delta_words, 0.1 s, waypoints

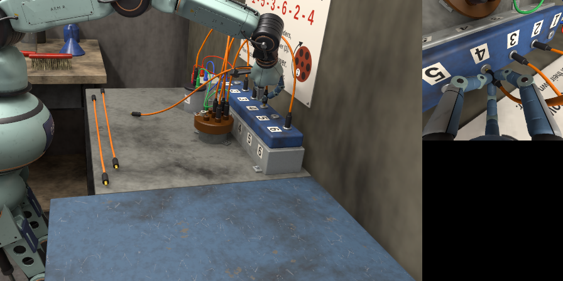R 198 394 1198, 16 83 54, 39 -55 74, 9, tips 0 -9 143, 14 3 145, -12 5 145. Base. Camera 552, 4 42 91, 100 -8 0

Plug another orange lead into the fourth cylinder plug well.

R down 2 tipaway 0 close 9t500505498i485496492m514494492 B500500500
